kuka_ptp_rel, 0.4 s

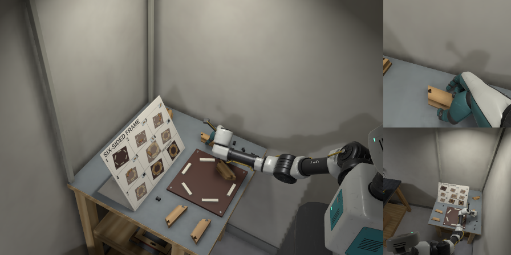R joints 28 24 51 -23 -65 117, 522 -580 24, 44 -15 -88, -33 -94 0, 32, tips 15 14 124, 15 80 126, 6 43 74, -10 40 66, -21 39 60. Torso joints 462. Base. Camera 420 749 1390, 11 -71 -70, -97 -22 7

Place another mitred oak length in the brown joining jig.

GRIP(23.3)
SET_thumb({thumb_x 0.2, thumb_y 6.8, thumb_z 0.0})
SET_index({index_x 0.5, index_y -8.5, index_z 0.0})
